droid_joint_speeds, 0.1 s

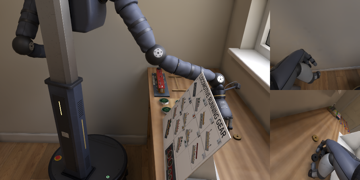R joints -14 36 55 46 -6 -69 93, 31 -771 759, 0 0 -100, -85 -52 0, 22, tips 17 21 106, 17 72 107, 7 43 74, -10 40 66, -22 39 59. L joints -46 -8 11 114 -27 -39 50, 204 317 749, 0 0 -100, -70 -72 0, 10, tips 15 -29 124, 15 -64 126, 6 -44 74, -10 -40 66, -22 -39 59. Torso joints 823. Base. Camera -894 -719 1418, 80 34 -49, 40 -92 1

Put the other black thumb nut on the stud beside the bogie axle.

[0.00, 0.00, 0.00, 0.01, 0.00, -0.01, 0.00, 0.83, 0.001, 0.052, 0.000, 0.002, -0.051, 0.000, 0.000, 0.000, 0.000, 0.000, 0.000, 0.000, 0.000, 0.000, 0.000, 0.00, 0.00, 0.00, 0.00, 0.00, 0.00, 0.00, 0.90, 0.000, 0.000, 0.000, 0.000, 0.000, 0.000, 0.000, 0.000, 0.000, 0.000, 0.000, 0.000, 0.000, 0.000, 0.000, 0.000, 0.000, 0.000, 0.00]
